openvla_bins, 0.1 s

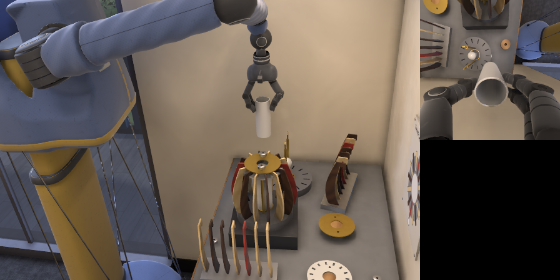R 203 -131 1642, 9 85 52, -96 -5 26, 46, tips 0 -34 176, 15 34 178, -15 34 178. Base. Camera 1071, -10 -86 -51

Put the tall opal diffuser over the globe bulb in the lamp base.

142 123 112 129 129 129 52 128 128 128 128 128 128 128 128 128 128 128 128
